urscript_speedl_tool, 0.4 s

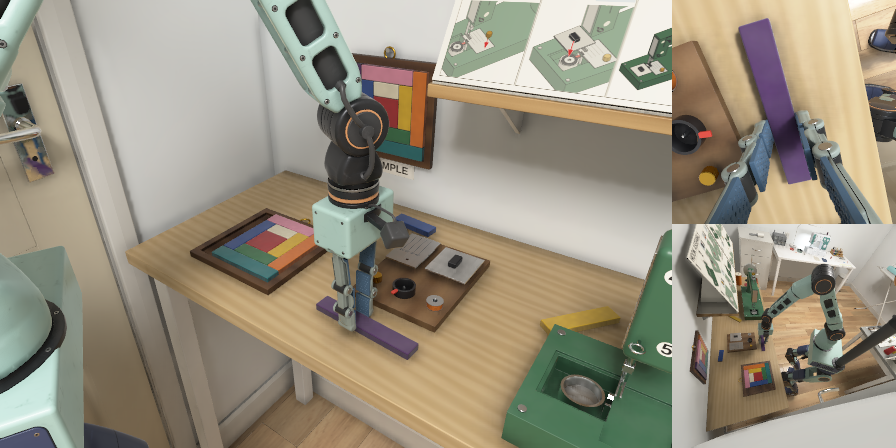R 13 458 540, 0 100 1, -65 1 -76, 27. Base. Camera 1248, -2 51 86, 100 3 0

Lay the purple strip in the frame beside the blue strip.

speedl(in_tool([0.000, -0.001, -0.033, 0.00, 0.00, 0.00]), a=5)
rq_move(218)
set_base([0.000, 0.000, 0.000])
